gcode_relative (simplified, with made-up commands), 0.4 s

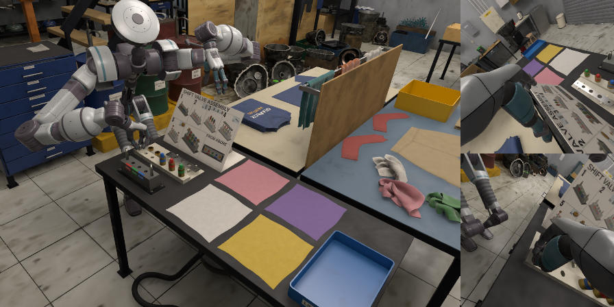R 515 -162 43, 1 0 -100, -28 96 0, 4, tips 22 50 151, 30 71 153, 6 77 154. L 637 192 343, 0 0 -100, -100 0 0, 119, tips 22 14 152, 30 -130 154, 6 -130 154. Base. Camera 1962 -606 941, -69 48 -53, 54 84 5

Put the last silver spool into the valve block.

T1 G91 G1 X-0.9 Y0.5 Z14.8 A0.0 B0.0 C0.0 S0.0
T1 M100 (thumb) -0.6 -3.7 1.6
T1 M100 (index) -0.4 3.3 1.2
